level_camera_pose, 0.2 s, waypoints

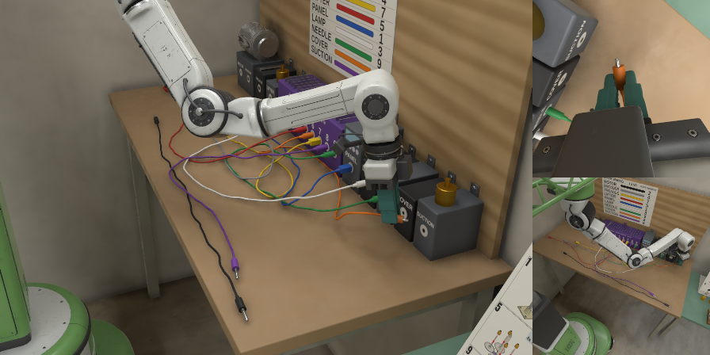R 223 607 968, 18 98 -8, -41 0 -91, 12. Base. Camera 1553, -1 48 88, 100 2 0
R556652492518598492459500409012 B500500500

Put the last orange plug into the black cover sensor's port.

R554651497519598496476500403000
